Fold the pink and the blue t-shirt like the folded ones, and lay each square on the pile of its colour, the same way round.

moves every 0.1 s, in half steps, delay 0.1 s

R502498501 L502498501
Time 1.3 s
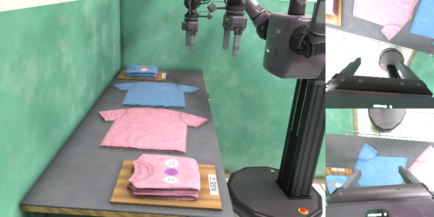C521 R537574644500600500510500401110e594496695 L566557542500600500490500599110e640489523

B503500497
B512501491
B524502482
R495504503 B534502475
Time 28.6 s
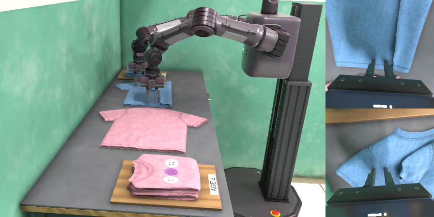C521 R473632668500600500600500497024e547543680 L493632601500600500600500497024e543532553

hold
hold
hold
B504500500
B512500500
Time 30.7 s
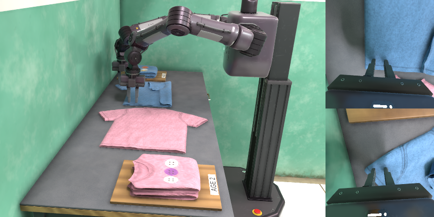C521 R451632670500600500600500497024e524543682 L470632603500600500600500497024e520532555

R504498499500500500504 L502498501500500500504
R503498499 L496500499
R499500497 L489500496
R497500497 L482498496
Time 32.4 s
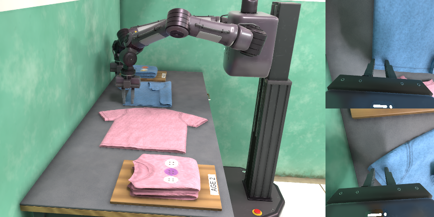C521 R448634668500600500600500497028e524547675 L465634602500600500600500497028e519534558

L503510499
R506508500
R506508500500500500496 L503508499500500500496
hold
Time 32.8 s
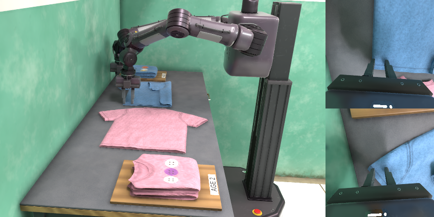C521 R448634668499600500600501497028e524548675 L465634602500600500600500497028e519534558

hold
L503506499
R506506502501500498496 L500506500500500500495
R508506501 L503506499
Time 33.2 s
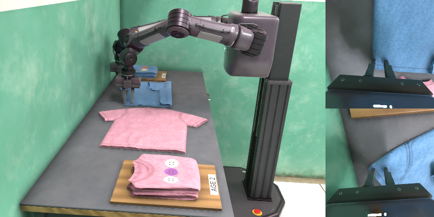C521 R448634668500600500600500497021e524548675 L465634602501600500600499497021e519534559

R510508501500500500495 L504506499499500502495
R512508502 L506506500
R515506500500500500495 L506508500499500502496
R515506500 L509506499500500500500
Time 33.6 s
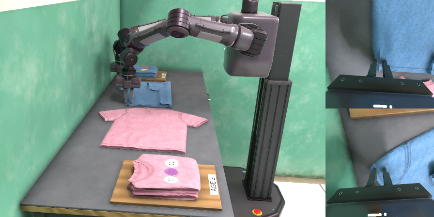C521 R449634668499600500600501497012e524546678 L466634602500600500600500497013e519534558

R513508500501500498494 L509506499500500500494
R515508500501500498494 L511506499500500500494
R515508500 L509506499
R516508501499500497495 L511508499
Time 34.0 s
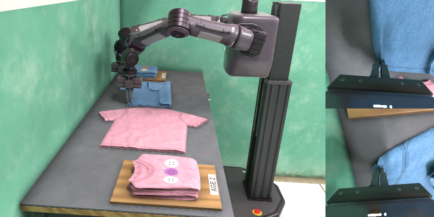C521 R449634668499600500600501497002e524545679 L466634602500600500600500497005e519534557

R518508502 L513506500
L513506500
L509506499
hold
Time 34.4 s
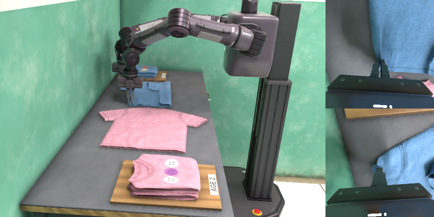C521 R451634668499600500600501497000e524544682 L467634602499600500600501497005e519534556

L507508498
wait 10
R512498502 L509504499
R515488500 L509502499
R516478501 L509498499
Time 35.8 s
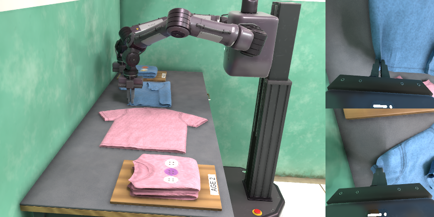C521 R452633668500600500600500497000e524543683 L468634602500600500600500497005e519533555

R516474501 L509494499
R513482500 L507494498
hold
R504498501
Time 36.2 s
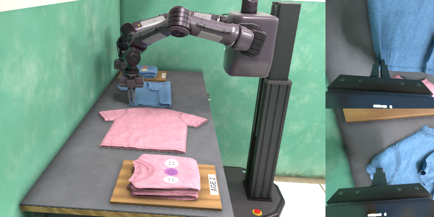C521 R453630668500600500600500497000e525540686 L469633602500600500600500497005e520533555

hold
hold
hold
R501498498502498501538
R495498496501496503500
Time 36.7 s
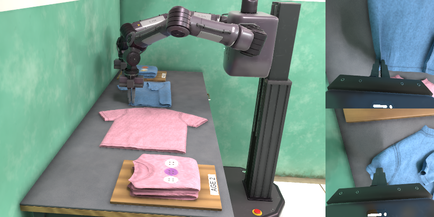C521 R453629668500600500600500497000e525540685 L469633602500600500600500497005e520533555

R496502494
R495502496500500500500
R497502497
R499504497
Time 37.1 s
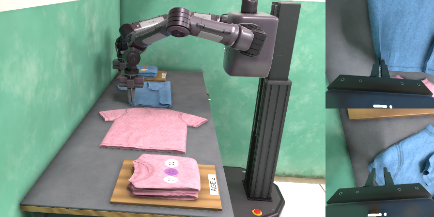C521 R451630667500600500600500498036e524542681 L469633602500600500600500497005e520533555

R502506501
R504506499
R506508500
R506508500
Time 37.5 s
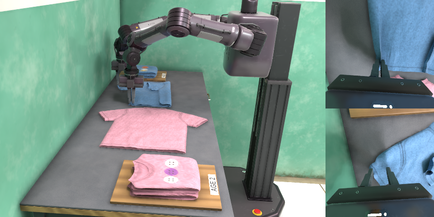C521 R450631667500600500600500498038e524543680 L469633602500600500600500497005e520533555

hold
hold
R508498502
hold
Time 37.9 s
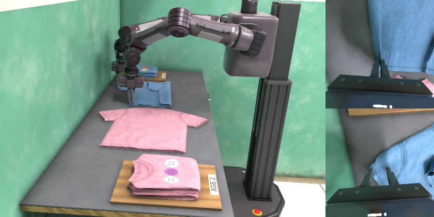C521 R450632667500600500600500498038e524544679 L469633602500600500600500497005e520533555

hold
R506500500
R506504500
R506506500
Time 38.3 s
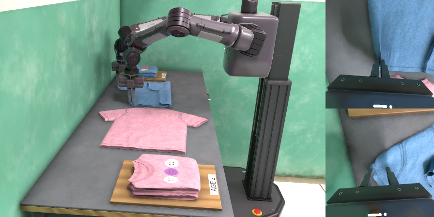C521 R450632667500600500600500498038e524544680 L469633602500600500600500497005e520533555

R506508500
R506508502
R506508502
R506510500
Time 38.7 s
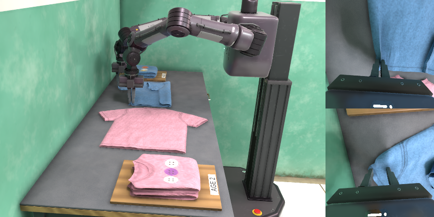C521 R450634667500600500600500498038e524545680 L469633602500600500600500497005e520533555

hold
R506508502
hold
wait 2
R506508500500500500496
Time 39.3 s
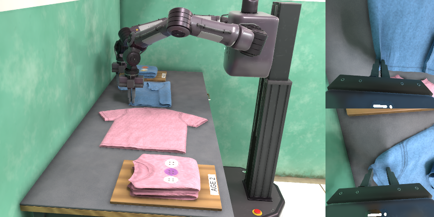C521 R450634667499600500600501498038e524545679 L469633602500600500600500497005e520533555

hold
R506508502500500500496
hold
R506506500
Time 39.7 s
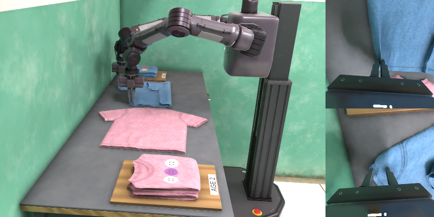C521 R450634667499600500600501498035e524545680 L469633602500600500600500497005e520533555

hold
R506508500500500500494
R510508501
R512506502500500500495
R512506502
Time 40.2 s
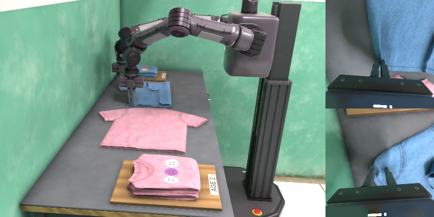C521 R451634667499600500600501498026e524544681 L469633602500600500600500497005e520533555

R512508502501500498496
R515508500
R515508500500500500495
R515508500
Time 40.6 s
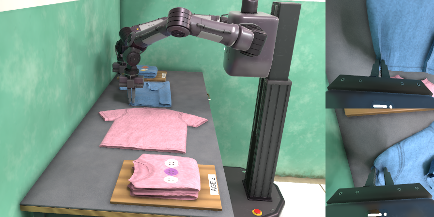C521 R451634667499600501600501498021e524544682 L469633602500600500600500497005e520533555

R514508502499500497495
R515508500
R514510502501500498494
R516510501501500498494
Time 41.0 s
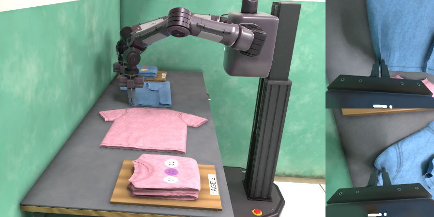C521 R453634667499600500600501498007e524543685 L469633602500600500600500497005e520533555

hold
R512508502
hold
R510510501
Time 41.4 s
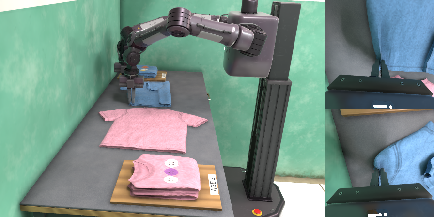C521 R453634667499600500600501498004e525542686 L469633602500600500600500497005e520533555

hold
hold
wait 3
R512500502 L502496501
R514492502 L504492501
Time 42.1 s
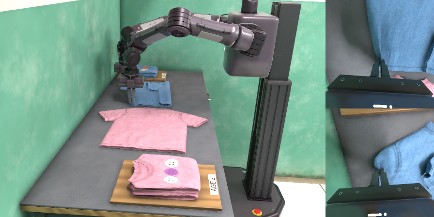C521 R454634666499600500600501498004e525542686 L469633602500600500600500497005e520533555

R514482502 L506490500
R515474500 L507490498
R519472500 L509490499
R521472500 L508490501
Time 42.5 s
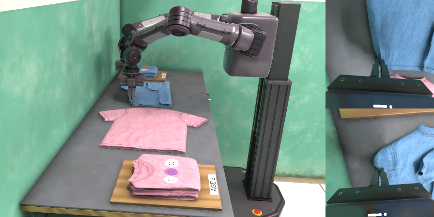C521 R456629667500600500600500498004e526538690 L469631602500600500600500497005e520532554

R523472501 L510490501
R525472500 L511488499
R530472499 L511488497
R532470500 L513488498
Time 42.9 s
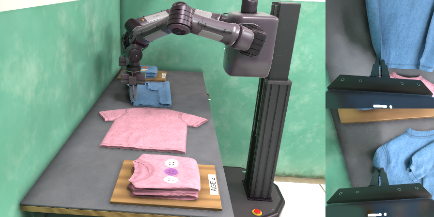C521 R461623667500600500600500498004e528533696 L471629602500600500600500497005e521530552

R534472500 L515488500
R534472500 L515490500
R538474500 L515492499
R538476500 L515490499
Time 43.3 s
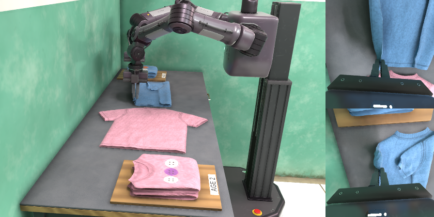C521 R467618667500600500600500498004e531530701 L474627602500600500600500497005e521529551

R538480500499500502500 L517492499499500502500
R539484498501500504500 L517494499501500504500
R540494498500500506500e516492528 L516496501500500506500
R538504500500500506500e516496528 L515500499500500506500
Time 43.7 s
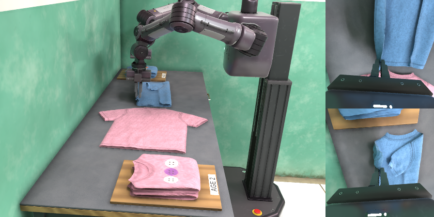C521 R477614666496600500600504498004e536526711 L477626602497600500600503497005e523527547

R538512500501500504500 L515504499500500506500
R538514500501500504500 L515504499500500506500
R536516499500500506500 L515506499500500506500
R534518498498500506500 L515506500500500506500
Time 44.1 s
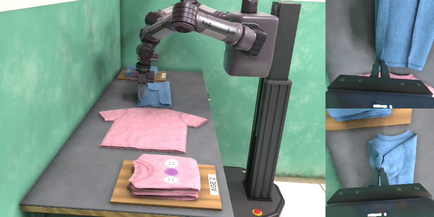C521 R485617666492600501600508498004e540527717 L480627602492600500600508497005e523527544

R534520498498500506500 L513506500500500506500
R532522500500500506500 L513508500500500506500
R530522499500500506500 L513508498501500504500
R526522498500500506500 L511508497501500504500
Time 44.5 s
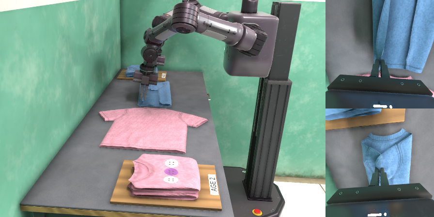C521 R491622666487599500599513498004e542530722 L483629602488599500599512497005e524528542

R521522500501500504500 L509508499500500506500
R519522500501500504500 L509508499500500506500
R517520499500500506500 L507506498500500506500
R515520499500500506500e501504503 L506506500500500506500
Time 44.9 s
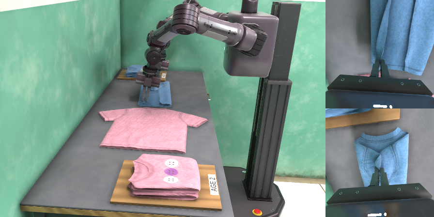C521 R495628666483599500599517498004e543532724 L484631601483599500599517497005e524529541

R511518499500500506500 L504506499500500506500e500500500
R506516500500500506500 L503504499500500506500e499498502
R504510501501500504500 L502502501
R503502499
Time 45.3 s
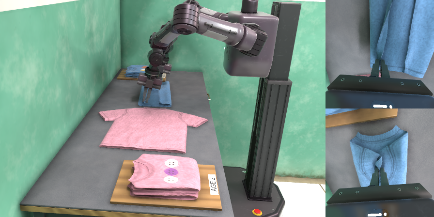C521 R497631666479598500598521498004e544533725 L485632602479598500598521497005e524528541

L503500499
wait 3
R500500500
R496500499
hold
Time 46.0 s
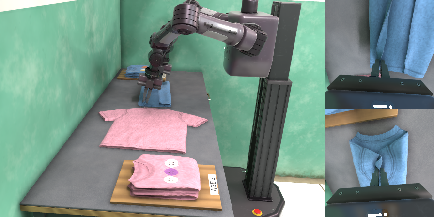C521 R496631666479598500598521498004e544533725 L485632602480598500598520497005e524529541

hold
hold
R502498501500500500514 L503498499500498500513
L503500499501498503500
R506498500 L504500499
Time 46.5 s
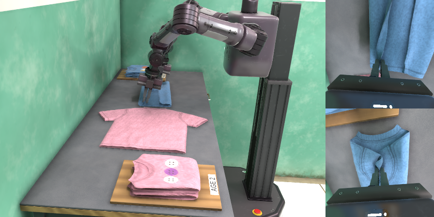C521 R496631666479598500598521498004e543533725 L485632602479598500598521498005e524529541

R511498499 L511500499500500500500
R515498499501500498500 L513498500499500496500
R519498500500500494500 L513498500500500494500
R519498500500500494500 L513500500501500492500
